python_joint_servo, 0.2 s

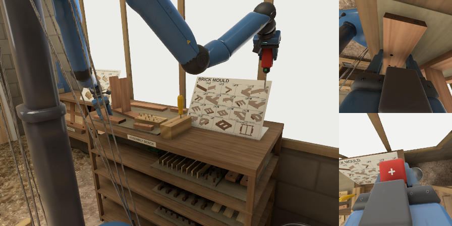R joints 18 33 91 23 -84 -27, 718 -338 391, 68 18 -71, 25 -97 0, 46. L joints 58 12 65 16 -93 45, 320 490 31, 10 -36 -93, 97 26 0, 64. Torso joints 827. Base. Camera -261 -782 455, 63 72 -30, 74 -67 -3
right.servo_j([0.322, 0.568, 1.590, 0.396, -1.471, -0.473])
right.gripper.move(0.046)
left.servo_j([1.020, 0.217, 1.131, 0.273, -1.616, 0.788])
left.gripper.move(0.064)
torso.move(0.827)
base.move(0.000, 0.000, 0.000)

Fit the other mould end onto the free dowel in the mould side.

right.servo_j([0.324, 0.567, 1.595, 0.398, -1.474, -0.473])
right.gripper.move(0.037)
left.servo_j([1.021, 0.197, 1.226, 0.276, -1.688, 0.807])
left.gripper.move(0.054)
